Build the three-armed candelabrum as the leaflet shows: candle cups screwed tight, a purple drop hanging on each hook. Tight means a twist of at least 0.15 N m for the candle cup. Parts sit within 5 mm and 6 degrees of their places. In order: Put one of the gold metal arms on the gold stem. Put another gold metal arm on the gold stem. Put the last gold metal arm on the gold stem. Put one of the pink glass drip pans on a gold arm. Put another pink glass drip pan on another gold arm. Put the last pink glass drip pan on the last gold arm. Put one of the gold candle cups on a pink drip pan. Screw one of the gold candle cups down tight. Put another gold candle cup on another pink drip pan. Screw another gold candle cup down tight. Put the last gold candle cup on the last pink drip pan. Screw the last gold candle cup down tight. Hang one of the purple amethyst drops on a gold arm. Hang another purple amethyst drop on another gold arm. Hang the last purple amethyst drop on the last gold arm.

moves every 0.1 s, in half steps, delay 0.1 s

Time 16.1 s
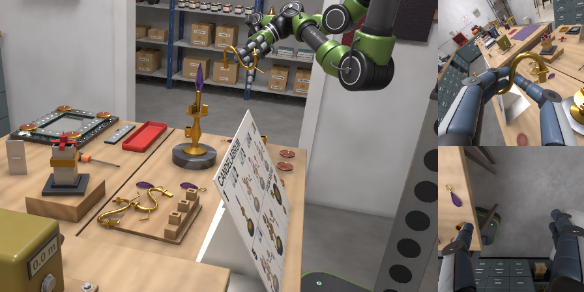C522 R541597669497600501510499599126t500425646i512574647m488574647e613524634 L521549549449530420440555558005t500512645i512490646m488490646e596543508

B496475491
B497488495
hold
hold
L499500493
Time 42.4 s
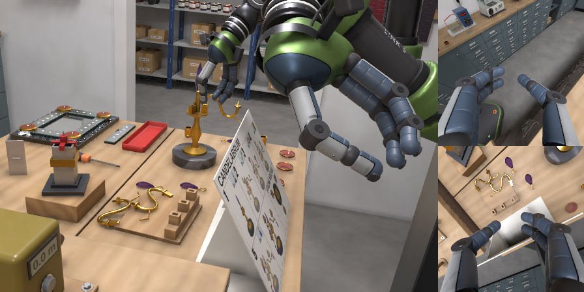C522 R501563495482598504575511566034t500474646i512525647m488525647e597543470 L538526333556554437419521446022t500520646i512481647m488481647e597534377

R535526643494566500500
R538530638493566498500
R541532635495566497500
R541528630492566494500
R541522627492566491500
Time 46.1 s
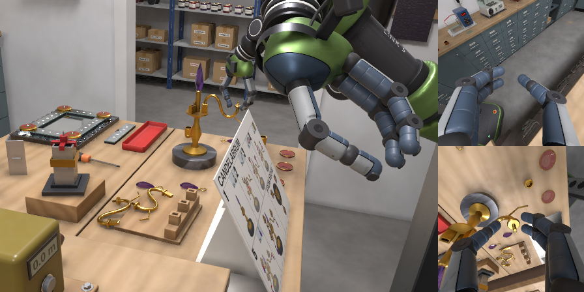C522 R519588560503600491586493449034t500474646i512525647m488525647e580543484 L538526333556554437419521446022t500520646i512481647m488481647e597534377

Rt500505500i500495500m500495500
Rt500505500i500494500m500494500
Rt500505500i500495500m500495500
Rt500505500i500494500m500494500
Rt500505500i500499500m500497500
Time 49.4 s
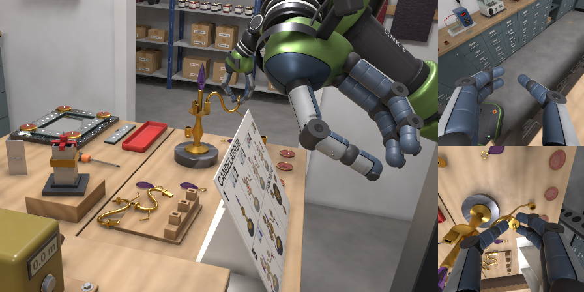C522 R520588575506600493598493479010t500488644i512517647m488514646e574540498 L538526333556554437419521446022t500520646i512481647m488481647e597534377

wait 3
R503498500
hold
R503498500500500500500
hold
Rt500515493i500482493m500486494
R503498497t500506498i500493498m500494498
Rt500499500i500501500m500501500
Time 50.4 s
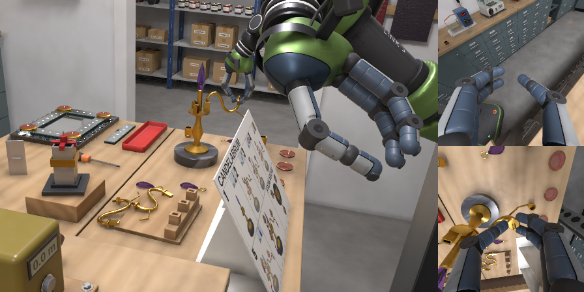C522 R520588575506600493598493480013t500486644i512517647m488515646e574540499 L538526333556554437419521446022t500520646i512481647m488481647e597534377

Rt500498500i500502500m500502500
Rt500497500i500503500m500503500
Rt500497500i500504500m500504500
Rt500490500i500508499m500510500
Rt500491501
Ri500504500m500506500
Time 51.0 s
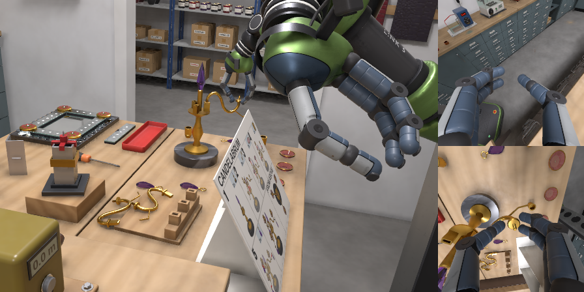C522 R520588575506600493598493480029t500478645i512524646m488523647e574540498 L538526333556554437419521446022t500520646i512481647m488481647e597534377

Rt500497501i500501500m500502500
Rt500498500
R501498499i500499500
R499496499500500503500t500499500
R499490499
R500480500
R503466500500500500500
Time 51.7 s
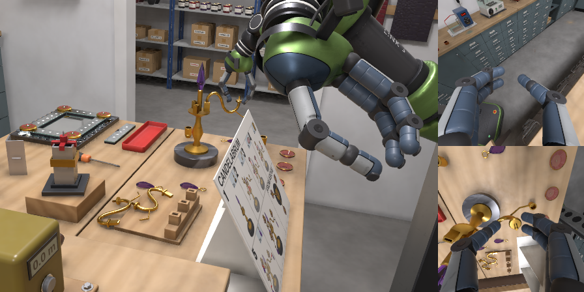C522 R519587574505600493598494480034t500474645i512525646m488525647e574540498 L538526333556554437419521446022t500520646i512481647m488481647e597534377

R503452500
R503446500
R503448497
R503464497
R503480500
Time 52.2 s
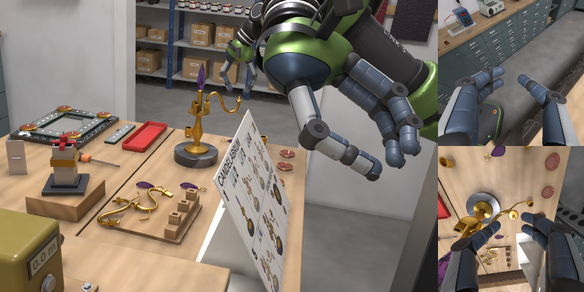C522 R520578574505600493598493480034t500474645i512525646m488525647e573539499 L538526333556554437419521446022t500520646i512481647m488481647e597534377

hold
R503496500
hold
hold
hold
R489500470512492508500t500503500i500497500m500497500
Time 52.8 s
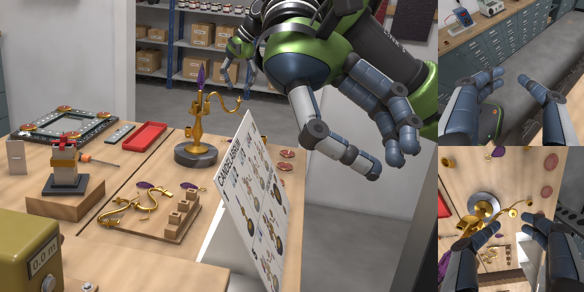C522 R520577574505600493598493480034t500474645i512525646m488525647e573539500 L538526333556554437419521446022t500520646i512481647m488481647e597534377

R476502438523484517500t500505500i500495500m500495500
R456516397533474524500t500505500
R443530377534470529500t500505500i500495500m500495500
R431548369527466527500t500501500i500499500m500499500
R426562373520466525500t500507498i500495499m500495499
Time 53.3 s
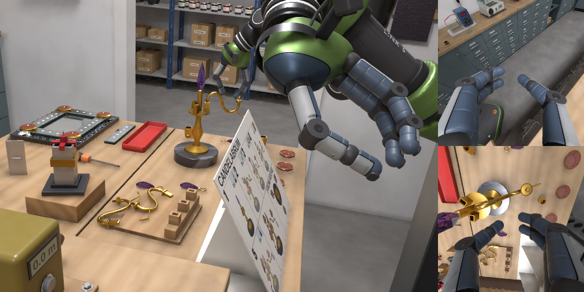C522 R510582556490599512599510497023t500480645i512519646m488519647e583543479 L538527333556554437419521446022t500520646i512481647m488481647e597534377

R421574380512466522500t500502500i500498500m500498500
R420584384507466520500t500507498i500495499m500494499
R418584385503466516500t500499501i500499501m500499501
R417582384502464509500t500506498i500495499m500495499
R416576382500462500500t500497501i500501500m500502500
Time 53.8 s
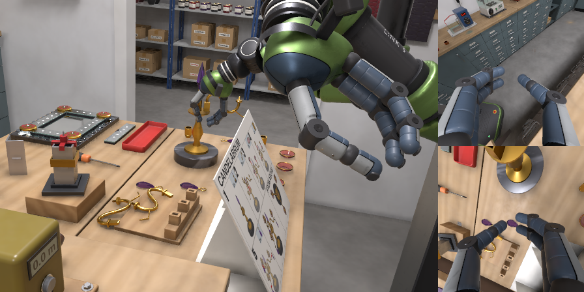C522 R492598531475596514595522522014t500484645i512516646m488515646e589544472 L538526333556554437419521446022t500520646i512481647m488481647e597534377

R413572379498460491500i500501500
R409566378497458481500m500503501
R408562376494456473500
R407564379491456466500
R411566386488458463500
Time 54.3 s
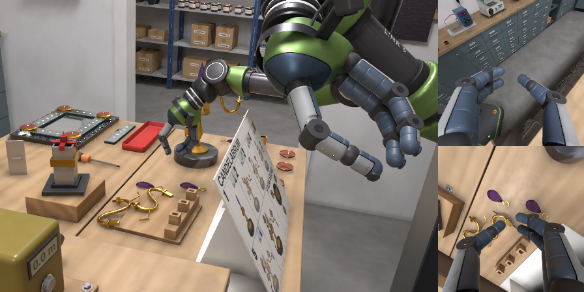C522 R473613506485599506587510549018t500482645i512516646m488517647e575543479 L538526333556554437419521446022t500520646i512481647m488481647e597534377

R431568411489466470500
R457564440493476480500
R482544468496488490500
R495520486
hold
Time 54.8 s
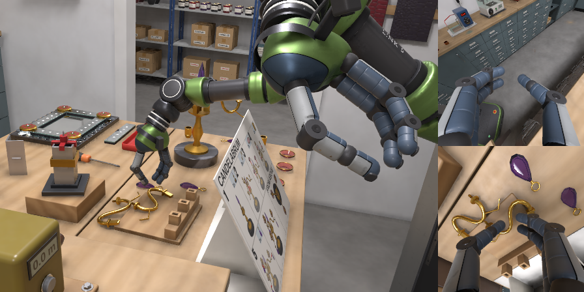C522 R464625493500600500578500563018t500482645i512516646m488517647e556538483 L538526333556554437419521446022t500520646i512481647m488481647e597534377

hold
hold
hold
hold
hold
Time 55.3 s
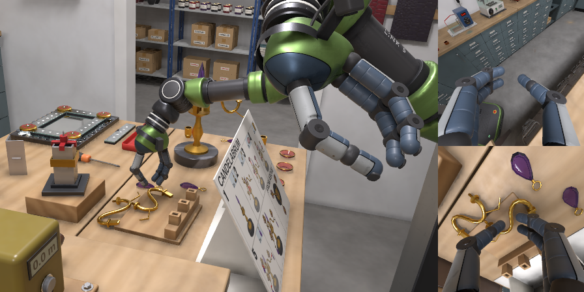C522 R463625493500600500578500563018t500482645i512516646m488517647e555538483 L538526333556554437419521446022t500520646i512481647m488481647e597534377

R503512500
R501526499
R501538499
R501542499
R501540499
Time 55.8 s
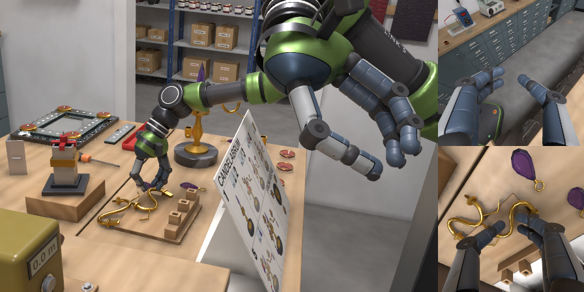C522 R463631493500600500578500563018t500482645i512516646m488517647e552537484 L538526333556554437419521446022t500520646i512481647m488481647e597534377

R503534497
R503524497
R503514500
hold
R503502500
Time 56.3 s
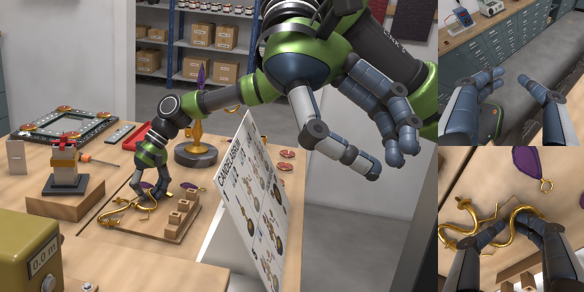C522 R463636493500600500578500563018t500482645i512516646m488517647e549535485 L538526333556554437419521446022t500520646i512481647m488481647e597534377

hold
hold
hold
R504498499
R506498497
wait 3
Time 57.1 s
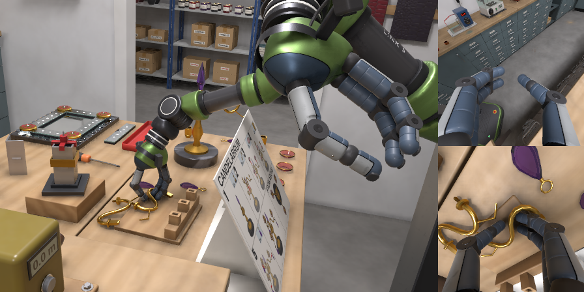C522 R464636493500600500578500563018t500482645i512516646m488517647e549535484 L538526333556554437419521446022t500520646i512481647m488481647e597534377

hold
Rt500504500i500496500m500495500
hold
Rt500504500i500496500m500495500
Rt500504500i500496500m500495500
Rt500504500i500495500m500495500
Rt500504500i500501500m500495500
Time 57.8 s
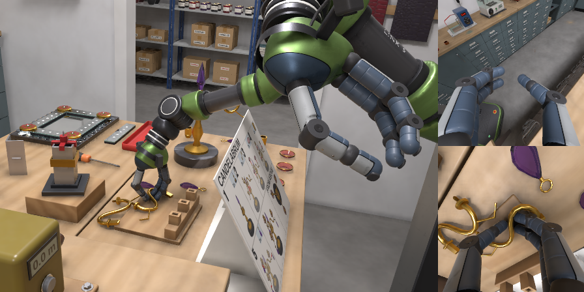C522 R464636493500600500578500563008t500487646i512513647m488511647e549535484 L538526333556554437419521446022t500520646i512481647m488481647e597534377

Rt500501499i500498499m500498499
Rt500505498i500495498m500496498
Rt500509496i500491497m500493497
Rt500511495m500492496
Ri500492497m500492497
Rt500510496i500492497m500492497
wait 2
R501490499
R501480499
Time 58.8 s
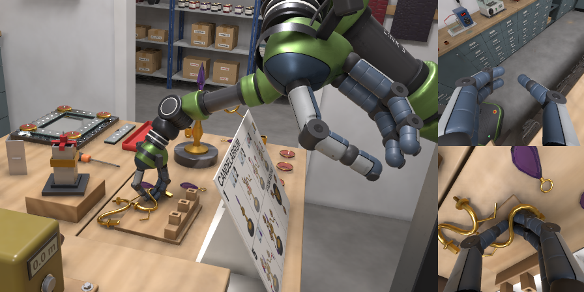C522 R464636493500600500578500563006t500488645i512512646m488510646e549535484 L538526333556554437419521446022t500520646i512481647m488481647e597534377

R501460499
R503440500
R504418504500500503500
R505404509503500506500
R508408517505498512500
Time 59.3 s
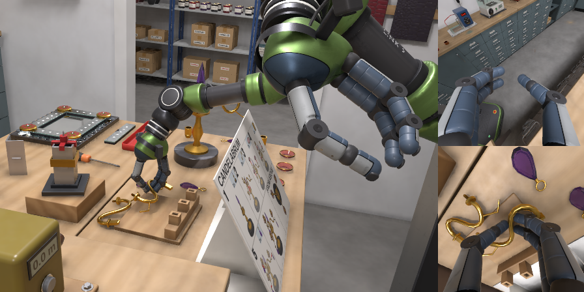C522 R464624493499600500578501563006t500488645i512512646m488510647e557539482 L538526333556554437419521446022t500520646i512481647m488481647e597534377

R510420523508498515500
R512434532510498520500
R513442539511498525500
R515448546514498530500
R516450553515496535500
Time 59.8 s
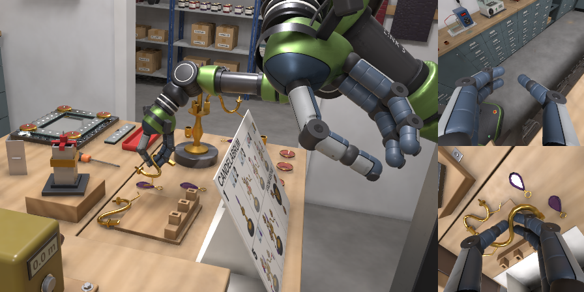C522 R465611499486599506577507564006t500488645i512512646m488510647e569542480 L538526333556554437419521446022t500520646i512481647m488481647e597534377

R518452559518496538500
R519452561518496541500
R519452563518498541500
R521450565519498542500
R522448569520498541500
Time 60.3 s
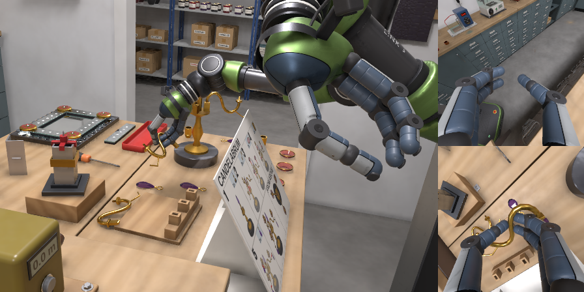C522 R468601512459590517571520567006t500488645i512512646m488510647e581543477 L538526333556554437419521446022t500520646i512481647m488481647e597534377

R524448572520498541500
R526444576520498541500
R528440579520498541500
R531440577520498541500
R533442573520500541500
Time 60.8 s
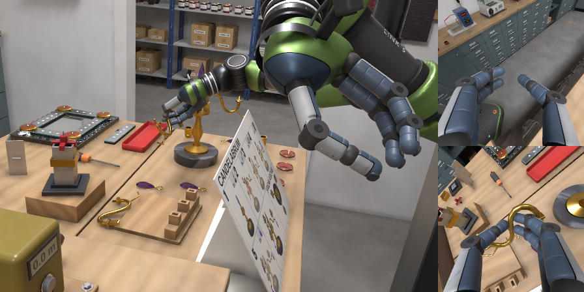C522 R472589528435571528563530572006t500488645i512512646m488510647e588544473 L538526333556554437419521446022t500520646i512481647m488481647e597534377

R532448563518500541500m500491496
R531452553519498539500
R530458543518498538500
R529464536516498536500
R527470530515500532500
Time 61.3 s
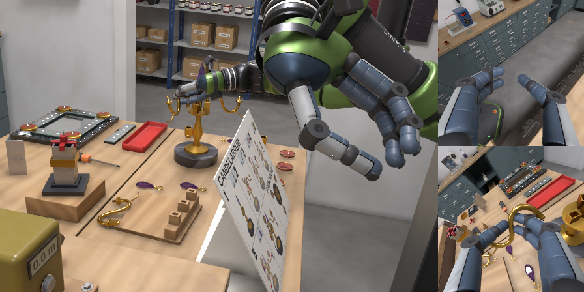C522 R477579541418545534552536577006t500488645i512512646m488510647e589544471 L538526333556554437419521446022t500520646i512481647m488481647e597534377

R523474525514500530500
R520480522513498526500
R519486521510498523500
R517494522509498519500
R516502521506500516500
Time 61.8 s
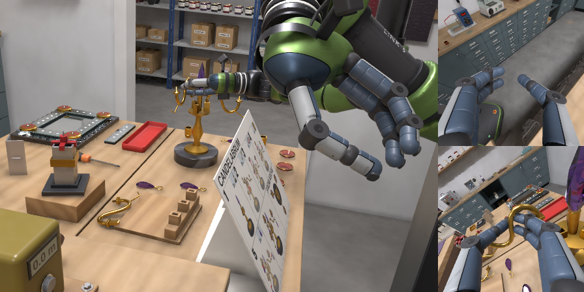C522 R481574546410525537544538581006t500488645i512512646m488510647e587544472 L538526333556554437419521446022t500520646i512481647m488481647e597534377

R516512521506500513500
R513518518505500509500
R511514512503500506500
R507508505
hold
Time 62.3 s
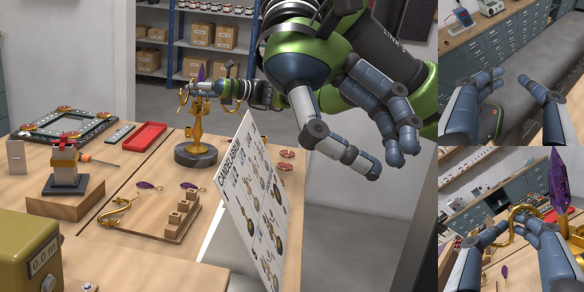C522 R484577550409516537541539583006t500488645i512512646m488510647e585544476 L538526333556554437419521446022t500520646i512481647m488481647e597534377

hold
hold
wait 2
R504504504497502500500
R508510509493506498500
R508518512492506500500
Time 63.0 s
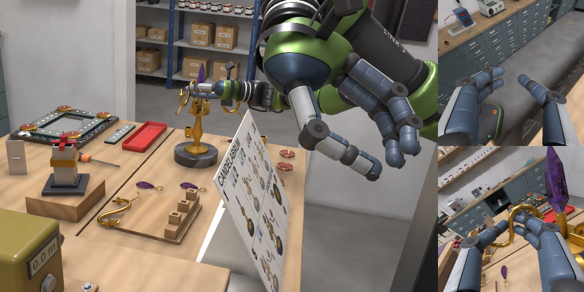C522 R484578551409517538542540582006t500488645i512512646m488510647e585544476 L538526333556554437419521446022t500520646i512481647m488481647e597534377

R509520510493506498500
R507516507
R505512503
hold
hold
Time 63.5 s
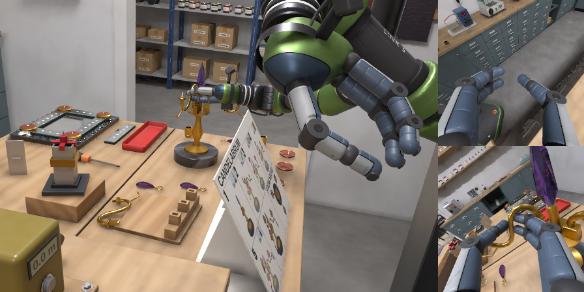C522 R485582552410519540544542579006t500488645i512512646m488510647e585544477 L538526333556554437419521446022t500520646i512481647m488481647e597534377

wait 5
R503496497499500501500
hold
hold
hold
R504500499
hold
R504504499501500501500
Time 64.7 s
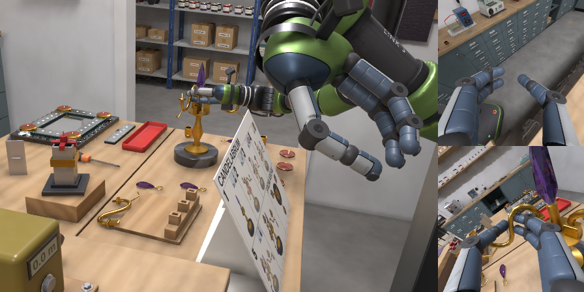C522 R485582552410519540544543579006t500488645i512512646m488510647e585544477 L538526333556554437419521446022t500520646i512481647m488481647e597534377

R503504497
R503506497
R501508499
R503508500
R503510500
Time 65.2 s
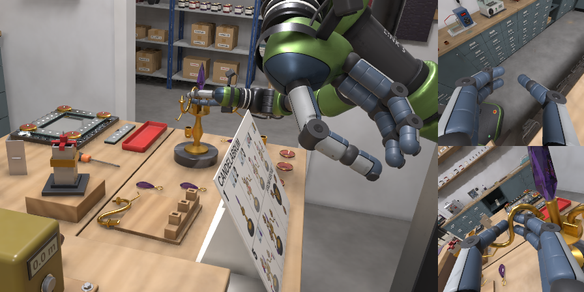C522 R485584552410518540544542579006t500488645i512511646m488511647e584544478 L538526333556554437419521446022t500520646i512481647m488481647e597534377

hold
R503506497
R503502497
Rt500508497i500492497m500489496
hold
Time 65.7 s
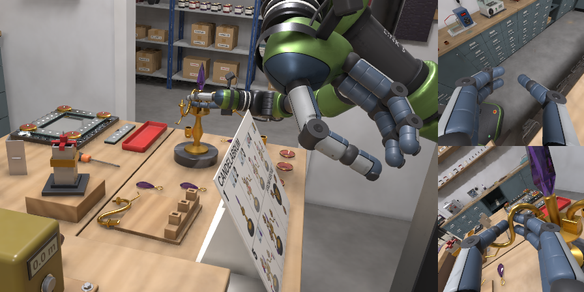C522 R485585552410518540544542579006t500488645i512511646m488511647e584544478 L538526333556554437419521446022t500520646i512481647m488481647e597534377

hold
R503498500500500500500
R501500501501500499500
R501504501
R503508500
R503508500
R503510500
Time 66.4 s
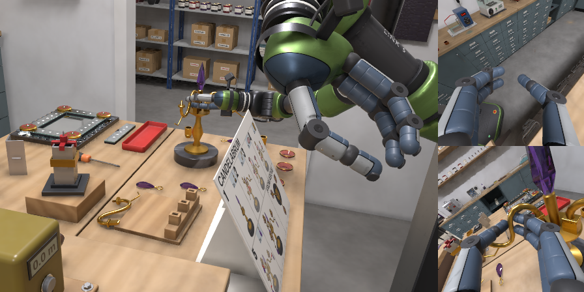C522 R485587552410519540544541580006t500488645i512511646m488511647e583543479 L538526333556554437419521446022t500520646i512481647m488481647e597534377

R501510499
R503510497
R503508497
R503510497
R503510497
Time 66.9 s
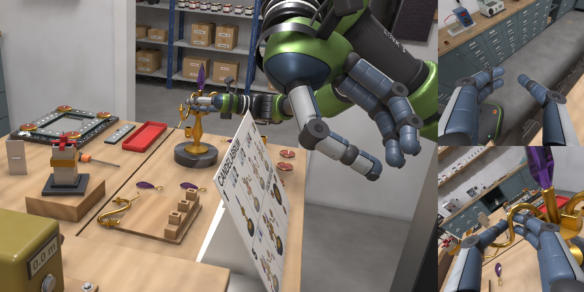C522 R485588552410518540544541580006t500487645i512510646m488510647e583543480 L538526333556554437419521446022t500520646i512481647m488481647e597534377

R501496499
hold
R501496499t500510496i500495498
hold
hold
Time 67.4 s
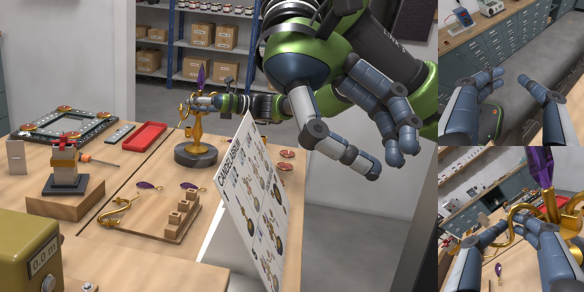C522 R485588552410519540544541580006t500487645i512510646m488510647e583543480 L538526333556554437419521446022t500520646i512481647m488481647e597534377

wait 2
R503498500
R503500500
R504506499
R504508499499500501500
R503508500
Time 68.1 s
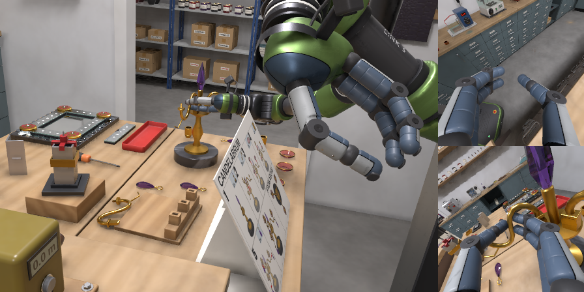C522 R485589552410518540544541580006t500487645i512510646m488510647e583543480 L538526333556554437419521446022t500520646i512481647m488481647e597534377

R503496500
hold
hold
hold
hold
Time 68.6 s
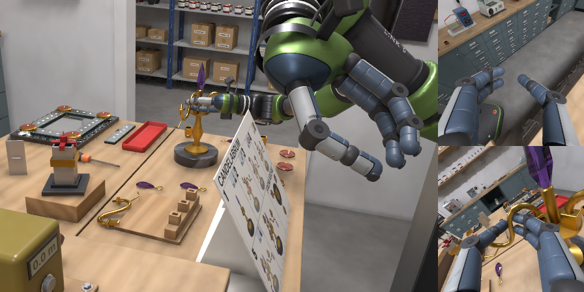C522 R485588552410519540544542579006t500487645i512510646m488510647e583543480 L538526333556554437419521446022t500520646i512481647m488481647e597534377

hold
hold
R503500500499500501500
R503502500
R503504500
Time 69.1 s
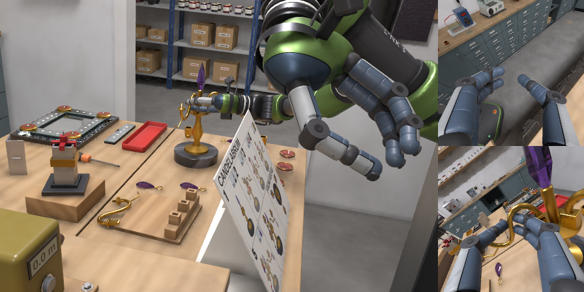C522 R485589552410519540544543579006t500487645i512510646m488510647e583543480 L538526333556554437419521446022t500520646i512481647m488481647e597534377

R503506500
hold
hold
hold
hold
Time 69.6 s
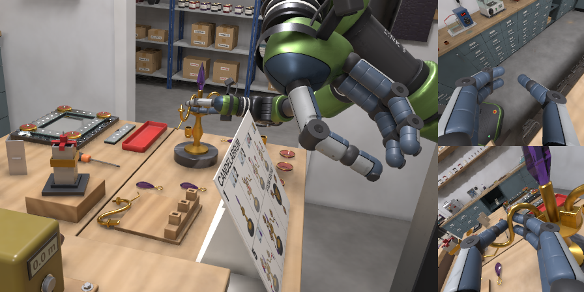C522 R485590552410518540544543579006t500487645i512510646m488510647e582543481 L538526333556554437419521446022t500520646i512481647m488481647e597534377

Rt500508497i500495498m500492496
Rt500503499i500498499m500497499
R504500499t500499500i500501500m500501500
Rt500498500i500502500m500502500
Rt500497500i500504500m500503500
Rt500497500i500505500m500504500
Rt500494500i500507500m500507500
Rt500496500
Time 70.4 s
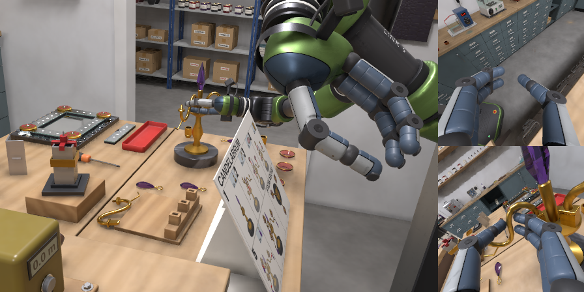C522 R485590552410519540544543579014t500483645i512514646m488514647e582543481 L538526333556554437419521446022t500520646i512481647m488481647e597534377

Rt500498500
hold
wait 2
R504498499
R510496496
R517494492
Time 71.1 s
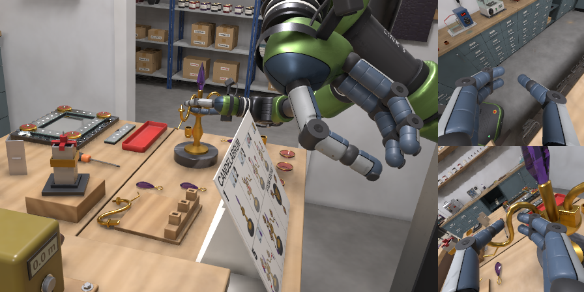C522 R485590552410519540544543579022t500480645i512519646m488519647e582543481 L538526333556554437419521446022t500520646i512481647m488481647e597534377

R530492486
R544490480
R549488477
R546488480
R533492486
